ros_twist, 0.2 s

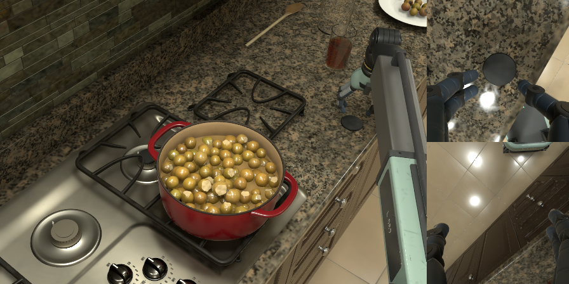R 573 -304 225, 0 0 -100, 0 100 0, 126, tips 0 -75 146, 12 74 147, -12 74 147. L 750 -15 64, 15 -3 -99, -40 -91 -4, 51, tips 0 35 145, 12 -33 147, -12 -34 147. Camera -240 567 981, 69 -14 -71, -14 -99 5

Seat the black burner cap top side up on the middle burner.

right_twist: {linear: {x: 0.000, y: 0.000, z: 0.000}, angular: {x: 0.00, y: 0.00, z: 0.00}}
right_gripper: {position: 0.126}
right_thumb: {thumb_x: 0.000, thumb_y: 0.000, thumb_z: 0.000}
right_index: {index_x: 0.000, index_y: 0.000, index_z: 0.000}
right_middle: {middle_x: 0.000, middle_y: 0.000, middle_z: 0.000}
left_twist: {linear: {x: 0.010, y: -0.003, z: -0.038}, angular: {x: 0.00, y: 0.00, z: 0.00}}
left_gripper: {position: 0.051}
left_thumb: {thumb_x: 0.000, thumb_y: 0.000, thumb_z: 0.000}
left_index: {index_x: 0.000, index_y: 0.000, index_z: 0.000}
left_middle: {middle_x: 0.000, middle_y: 0.000, middle_z: 0.000}
